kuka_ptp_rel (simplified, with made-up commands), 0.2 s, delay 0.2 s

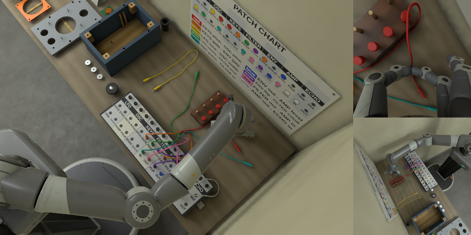R joints 65 108 101 67 101 -98 -98, 702 -338 21, 20 5 -98, 61 -79 8, 0, tips 0 -12 159, 30 95 176, 0 6 162, -30 95 177. Torso joints 875. Base. Camera 311 -425 1184, 23 22 -95, 66 -75 -2

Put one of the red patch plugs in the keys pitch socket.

PTP_REL {A1 0.10, A2 -0.04, A3 -0.05, A4 0.11, A5 0.17, A6 -0.14, A7 0.29}
